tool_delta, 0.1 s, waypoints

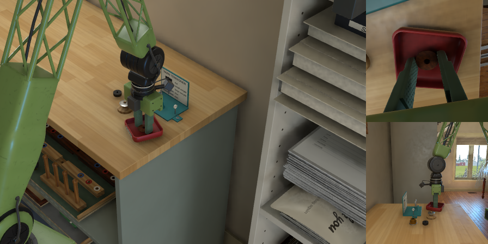R -80 1123 1343, 0 100 0, 70 -1 -71, 33. Camera 1130, 2 63 77, 100 -3 0

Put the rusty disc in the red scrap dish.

R500500501501500499490
